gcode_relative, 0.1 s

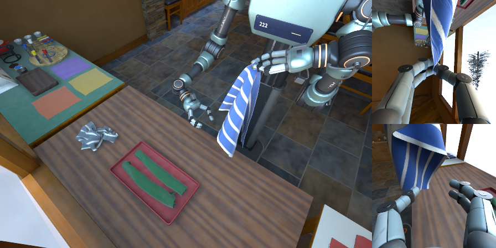R 468 -110 1019, 26 93 -25, 96 -26 1, 60, tips 0 -39 145, 12 38 147, -12 38 147. L 443 33 1381, 24 -88 -42, 97 26 1, 0, tips 0 3 143, 12 -2 144, -12 -5 145. Base. Camera 979 168 1724, -49 -38 -78, -61 79 0

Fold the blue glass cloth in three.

T1 G91 G1 X0.0 Y0.0 Z0.0 A0.0 B0.0 C0.0 S60.0
